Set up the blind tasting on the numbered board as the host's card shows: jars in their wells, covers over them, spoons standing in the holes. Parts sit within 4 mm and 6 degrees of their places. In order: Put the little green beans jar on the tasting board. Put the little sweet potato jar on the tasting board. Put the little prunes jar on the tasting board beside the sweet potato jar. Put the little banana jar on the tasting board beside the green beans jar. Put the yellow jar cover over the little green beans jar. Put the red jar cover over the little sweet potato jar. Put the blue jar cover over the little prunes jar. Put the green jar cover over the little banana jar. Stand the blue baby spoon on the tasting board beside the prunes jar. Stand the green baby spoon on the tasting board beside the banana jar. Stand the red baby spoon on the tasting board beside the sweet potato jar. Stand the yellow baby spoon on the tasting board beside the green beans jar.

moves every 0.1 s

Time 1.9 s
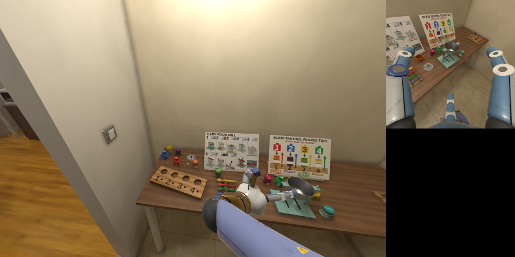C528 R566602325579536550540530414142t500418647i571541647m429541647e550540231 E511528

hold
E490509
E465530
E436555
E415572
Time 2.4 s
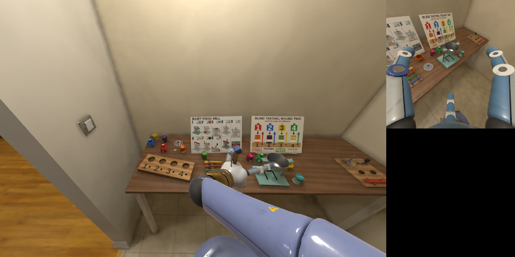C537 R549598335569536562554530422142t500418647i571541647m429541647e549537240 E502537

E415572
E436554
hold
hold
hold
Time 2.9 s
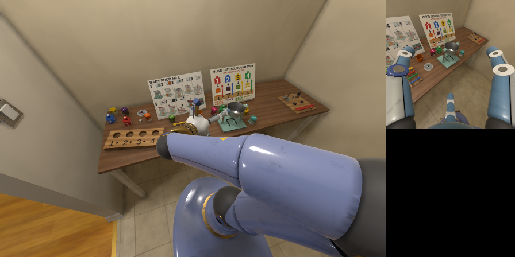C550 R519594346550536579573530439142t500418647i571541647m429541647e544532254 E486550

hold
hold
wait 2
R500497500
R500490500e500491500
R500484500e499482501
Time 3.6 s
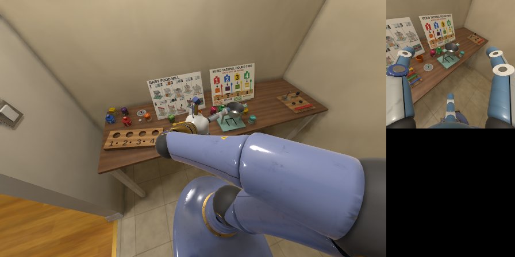C550 R519593346550536579573531439142t500418647i571541647m429541647e544533254 E486550

R500482500e499479501
R500486500e499484501
R500493500e500492500
hold
hold
hold
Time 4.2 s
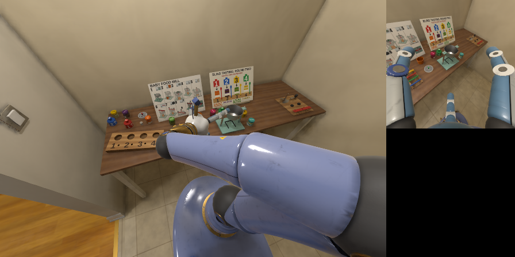C550 R518594346550536579573530439142t500418647i571541647m429541647e544532254 E486550

B503504500
B508511500
B513518500
B519525500
B524533500
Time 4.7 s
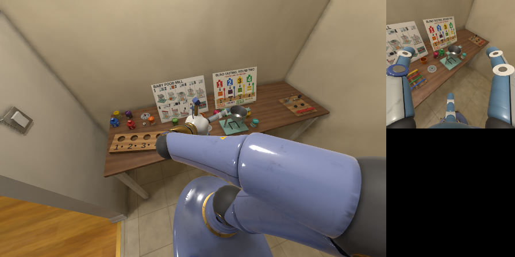C550 R518594346550536579573531439142t500418647i571541647m429541647e544532254 E486550

B528539499
B532544499
B536549500
B538552500
B540554500
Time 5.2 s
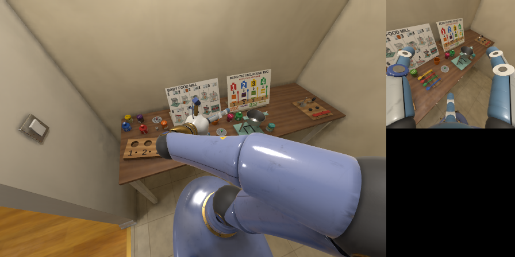C550 R519594346550536579573531439142t500418647i571541647m429541647e544532254 E486550

B540554500
B539553499
B538552499
R500500500 B535548500
B532544500
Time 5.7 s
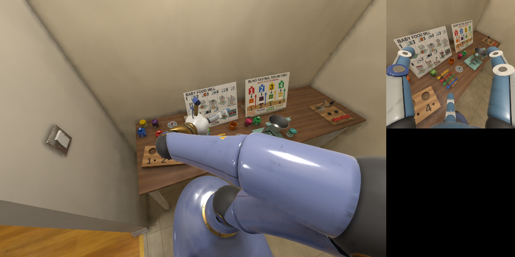C550 R519594346550536579573530439142t500418647i571541647m429541647e544532254 E486550

B528538500
B524533499
B519526499
B513518500
B508510500
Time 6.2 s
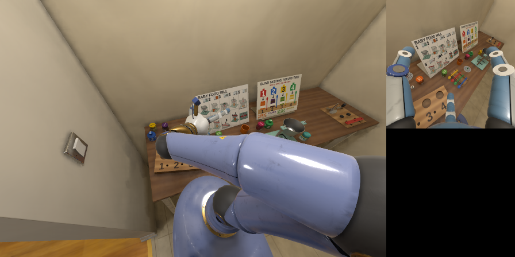C550 R519594346550536579573530439142t500418647i571541647m429541647e544532254 E486550

hold
hold
hold
hold
hold
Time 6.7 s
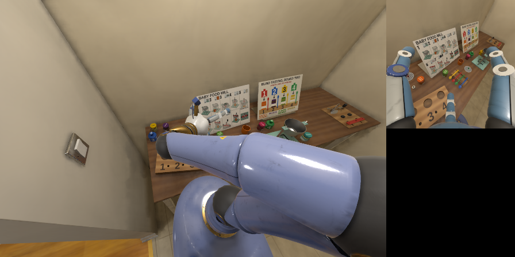C550 R519594346550536579573530439142t500418647i571541647m429541647e544532254 E486550

hold
hold
hold
R501508508500501503500t500505500i496498500m504498500
R501516517500503507500t500510500i491495500m509495500
R501521523501507513500t500511500i490494500m510494500
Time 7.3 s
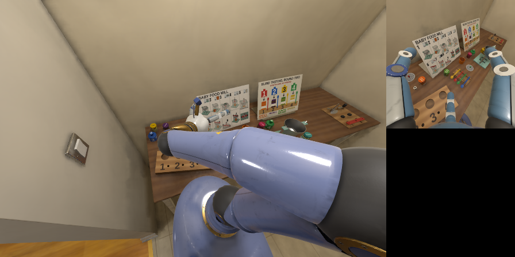C550 R519597350550539577570534438137t500423647i566538647m434538647e541531257 E486550

R502524525502511520500t500510500i491495500m509495500
R503524525502514524500t500507500i491495500m509495500
R504524524501515524500t500506500i491495500m509495500
R505524523501516523500t500505500i491495500m509495500
R506525523502517522500t500506500i491495500m509495500
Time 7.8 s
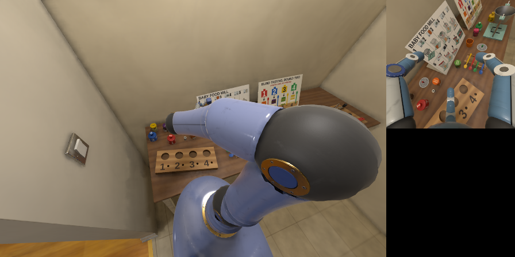C550 R521611363549558565532558425107t500436647i552530647m448530647e531530270 E486550

R508525522502517521500t500507500i491494500m509494500
R509525522501518521500t500508500i491494500m509494500
R511525521501520521500t500508500i490494500m510494500
R512525520501520520500t500508500i491495500m509495500
R514524518500521518500t500508500i495498500m505498500
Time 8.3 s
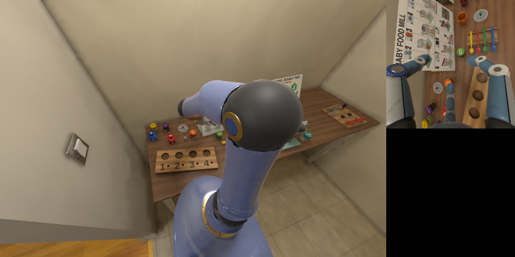C550 R526626375544575549480562424078t500448647i538522647m462522647e525531284 E486550

R515524516500522517500t500508500i496498500m504498500
R517525516500522516500t500502499i498499499m502499499
R518525515499522515500t500508499i487492497m513492497
R519525513498524514500t500502500i499500500m501499500
R520525512498524513500t500505500
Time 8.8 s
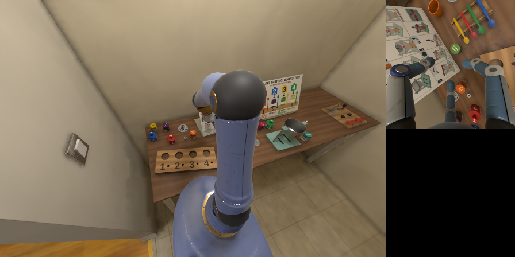C550 R536641383537588529433547443057t500458646i529517646m471517646e522536301 E486550

R521524512498524512500
R522524511498525511500i503501500m497502500
R522524510497525510500
R521524509497525508500
R518525508497522506500
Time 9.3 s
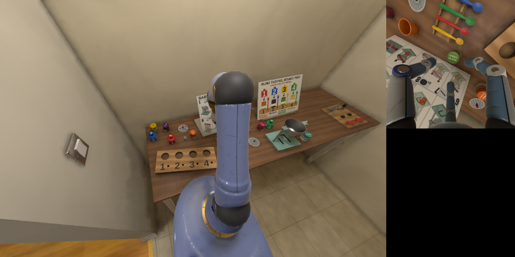C550 R548655389528596508406529481064t500460646i534520647m466520647e526546319 E486550

R514526506497518505500
R507523502498512503500
R502517500500505501500
R500508500
hold
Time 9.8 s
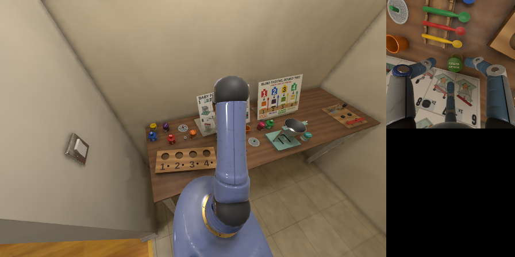C550 R551665390524597500403524499064t500460646i535520647m465520647e529553328 E486550

R500500500
hold
R500501500
R499506502
R499513504
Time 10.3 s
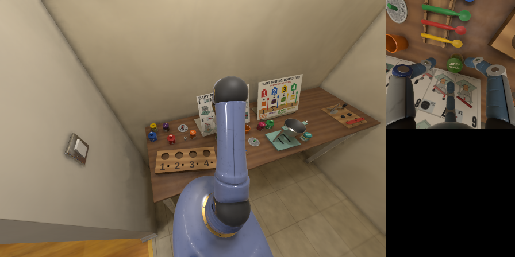C550 R551667391524597501403524499064t500460646i535520647m465520647e529554328 E486550

R498520505
R498524504
R499523503
R500520502t500502500i498499500m502499500
R500516500t500503499i496498499m504498499
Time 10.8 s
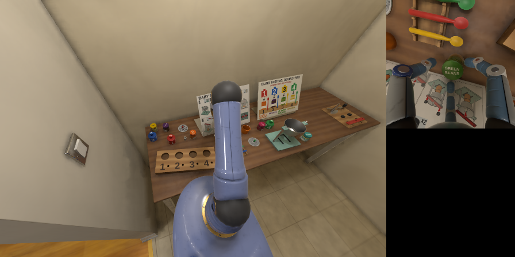C550 R551679393524597500403524499063t500461646i534519647m466520646e528561335 E486550

R500511499t500514497i483490495m517490495
R500505500t500501500i499499500m501499500
Rt500511498i487493496m513492496
Rt500496502i506504503m494504503
Ri506504502m495503502
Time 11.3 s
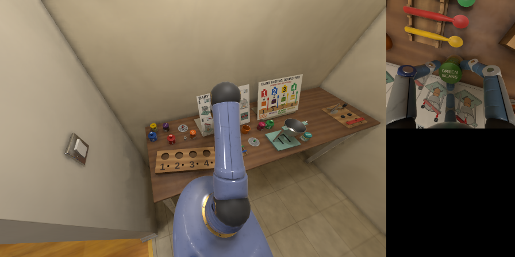C550 R551681393524597501403524499047t500468646i527516646m473515646e528562336 E486550

Rt500494501i508506502m493505502
R501499500i503502500m497502500
R502499500t500503500i497498500m503498500
Rt500510500i491494500m509495500
Rt500511500i489494500m510494500
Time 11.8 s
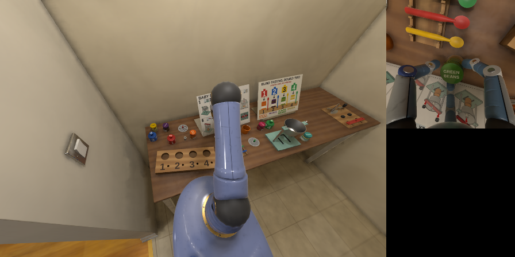C550 R551681393524597501403524499045t500470646i527516647m474515647e528562336 E486550

Rt500501499i498499499m502499499
Rt500502499i495497498m505497498
Rt500505498i491495496m509495496
Rt500507498i489494496m511494496
hold
hold
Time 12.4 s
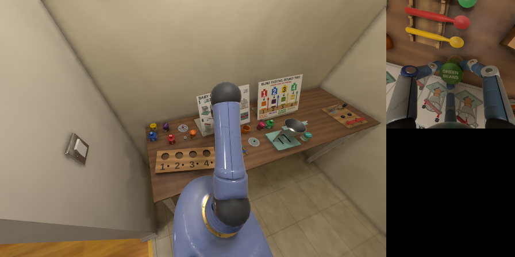C550 R551681393524597501403524499040t500473646i525514646m476513646e528562336 E486550

R500490500t500506498
R499480499
R492480493500499500500
R484484487500496500500
R475486480500492500500
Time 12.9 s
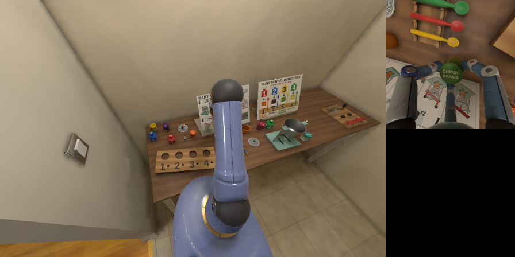C550 R547674390524597502403524496040t500473646i525514646m476513646e527556331 E486550

R467487473499489500500
R463488471499488500500
R463489470499488500500
R463489470500487500500
R463488470500487500500e486484473
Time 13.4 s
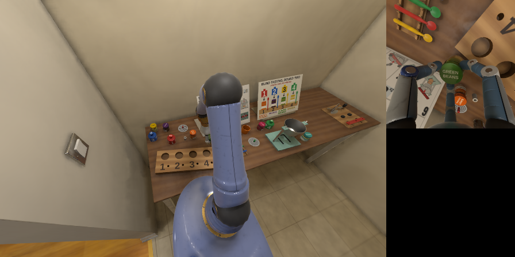C550 R527667374523597507407524474040t500473646i525514646m476513646e519545316 E486550

R463489470499487500500e488486474
R463490470499488500500e491488475
R466490472499489500500
R469492475499489500500
R477500482499492501500
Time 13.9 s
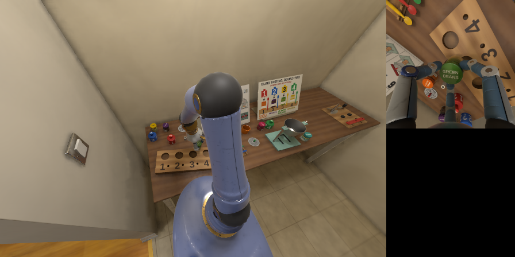C550 R508662358521597512415525453040t500473646i525514646m476513646e514539303 E486550

R485509488499494501500
R493513494
R498513498500498500500
R500508500500499500500
hold
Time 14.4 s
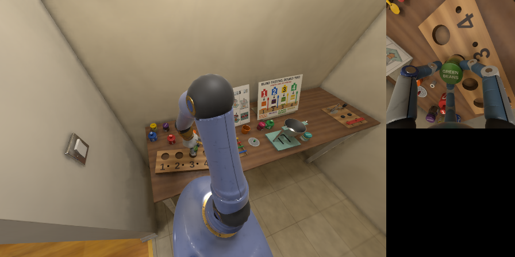C550 R504668355520597513418524447040t500473646i525514646m476513646e511540305 E486550

hold
hold
R500501500
R500503500501500500500
R499504500502500499500
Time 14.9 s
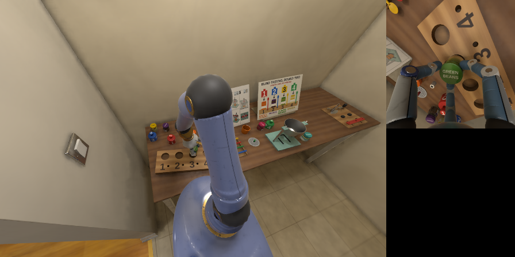C550 R503669355520597514418524448040t500473646i525514646m476513646e510541305 E486550

R498505500502500499500
R498505499502500500500
R499505499502500500500
R499504499502500499500
R498504499502500499500
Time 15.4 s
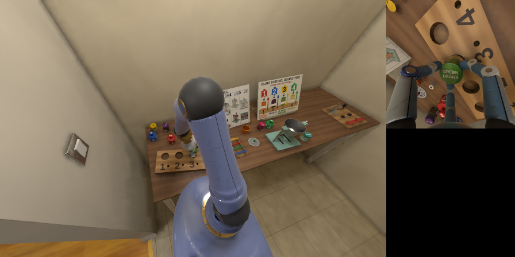C550 R503672355521596517418527449040t500473646i525514646m476513646e507542305 E486550

R499505500502500500500
R500505500
R500505500
R501505500
R501505500
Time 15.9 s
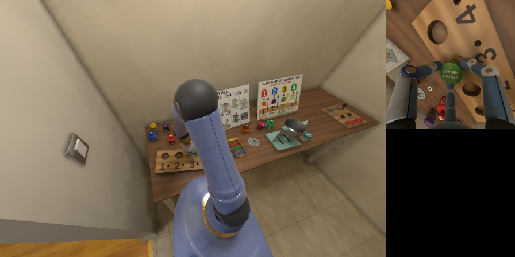C550 R502675355521596519419528449040t500473646i525514646m476513646e504544307 E486550

R500505500
R500505500
R500505500
R500505499
R500504499
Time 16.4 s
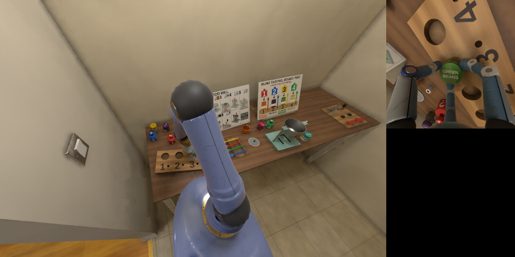C550 R502678355521596518418528449040t500473646i525514646m476513646e502545308 E486550

R500503500
hold
hold
Ri492495497m508497497
Rt500503499i496498499m504498499
Rt500499500i500501500m499500500
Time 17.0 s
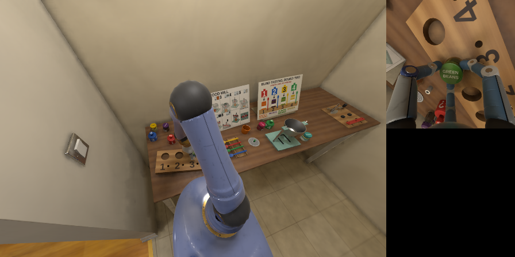C550 R502679355521596519418528449040t500473646i525514646m476513646e501546309 E486550

Ri501501500m499500500
Rt500498500i501501500m499501500
R500500500t500498500i502501500m498501500
Rt500496500i503501500m497502500
Rm497502500
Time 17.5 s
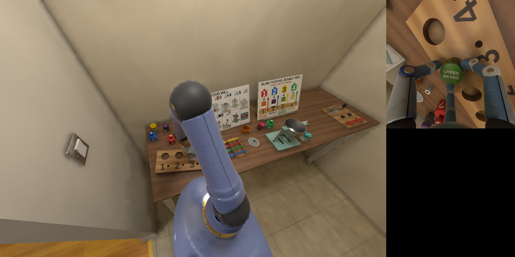C550 R502679355521596519418528449047t500469646i528516647m473515646e501546309 E486550

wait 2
Rt500499500m499500500
Ri501501500m499501500
Rt500499501
Rt500499501m499501500
hold
Rt500499500
R500491500t500494500i504503500m495503500
R500480500
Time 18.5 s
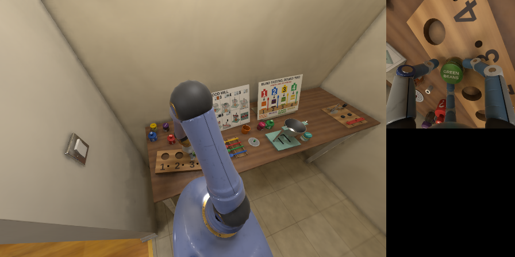C550 R502677355521596519418528449056t500464647i531518647m469518647e502545308 E486550

R500476504501502501500t500496500i504502500
R500479511503505502500
R500484526508510505500
R500488540513516509500
R500490549512519513500
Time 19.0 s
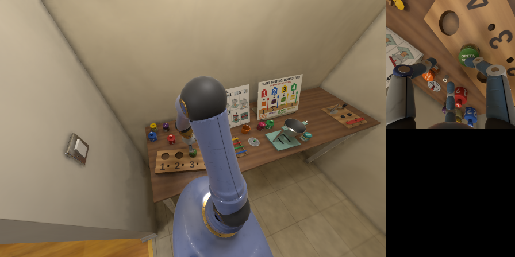C550 R502667366517595527410526466064t500460647i535520647m465520647e508541305 E486550

R500490553509521516500
R501491552503520517500
R500492550498519518500
R500497541495516517500
R500504528495512514500
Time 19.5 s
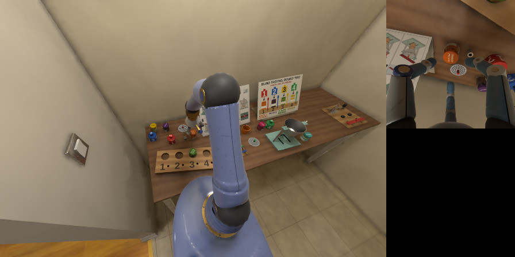C550 R502663392498597526400498502064t500460647i535520647m465520647e520547319 E486550

R499511516496508509500
R500516506498505506500
R500513501499503503500
hold
hold
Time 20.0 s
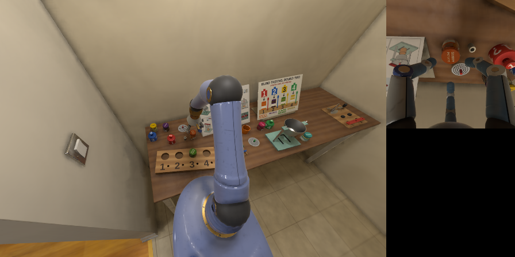C550 R502668397491597522401488512064t500460647i535520647m465520647e524552326 E486550

R500500499
hold
R500506499
R501514499
R501520499
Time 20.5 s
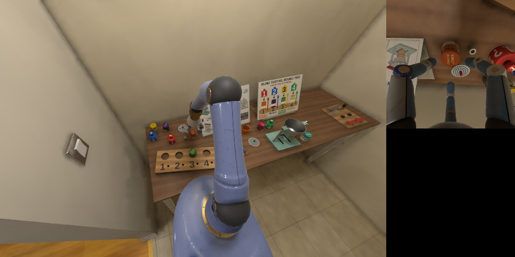C550 R502672396491597522401488512064t500460647i535520647m465520647e524553327 E486550

R501523499t500502500i499500500m501499500
R500521499i498499500
R500515499t500505499i494497499m506497499
R500508499t500503500i497498500m503499500
Rt500503499i497498499m503498499
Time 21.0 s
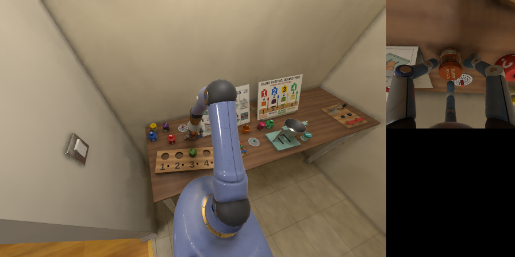C550 R502681396491597522401488512057t500464646i532518646m468519646e523558332 E486550

Rt500500501i500500501m500500501
Rt500499500
Rt500500501
Rt500506500i494497500m505497500
Rt500512500i490494500m510494500
Rt500507500i495497500m506497500
Rt500504499i495497498m505497498
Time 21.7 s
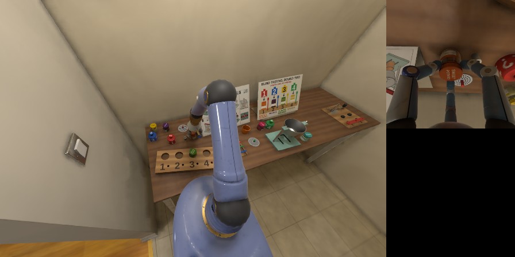C550 R502681396491597522401488512042t500472647i525515648m475515647e523558332 E486550

Rt500505497i492495496m507496496
Rt500507496i489494495m510494495
Ri490495496
Rm508495497
Rt500506498
hold
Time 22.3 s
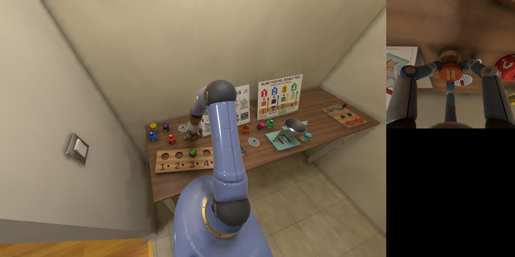C550 R502681396491597522401488512040t500472645i524514646m476514646e523558332 E486550

hold
R501492500
R500482500
R494476494500499500500
R486474486500497500500
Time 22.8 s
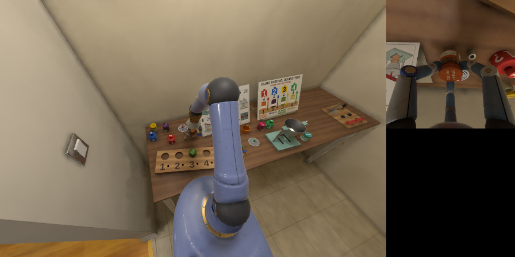C550 R500673394491597523401488510040t500472645i524514646m476514646e523554328 E486550

R477478478500496500500
R470485471499495500500
R466490466499494500500i492494496m509496497
R466492465500494500500
R465493465500494500500
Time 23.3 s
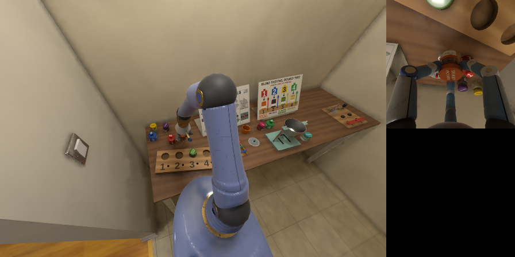C550 R483666377488597522401488500040t500472645i524513645m476514646e516546317 E486550

R465494465499494500500
R465495465499494500500
R465495466500494500500e482494480
R466495467500494500500
R468497468499494500500
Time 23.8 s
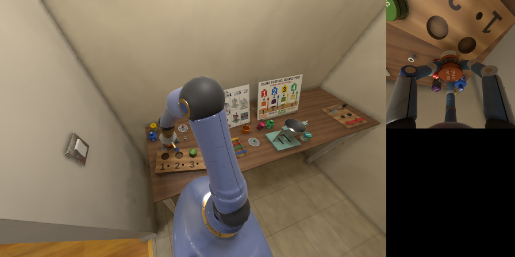C550 R463664358486597520401488489040t500472645i524513645m476514646e507542306 E486550

R475502475499495500500i491496497m508495497
R483508483500497500500
R491513491500498500500
R497515497
R500511500
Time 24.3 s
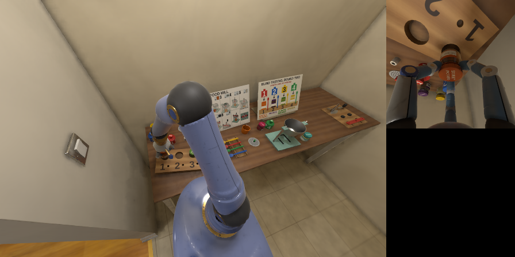C550 R456670351486597519402489484040t500472645i524514645m476514646e501544304 E486550

hold
hold
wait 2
R500500500
R500502499
R500504499
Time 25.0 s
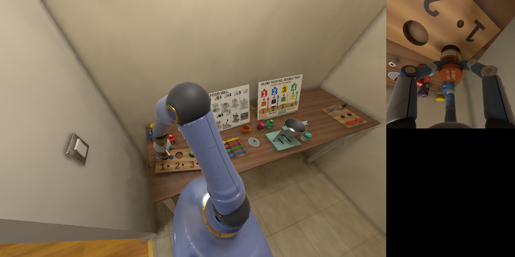C550 R456671351486597519402488484040t500472645i524514645m476514646e500545305 E486550

R500505499
R501505500500499499500
R501505500
R500505499500500500500
R500505499
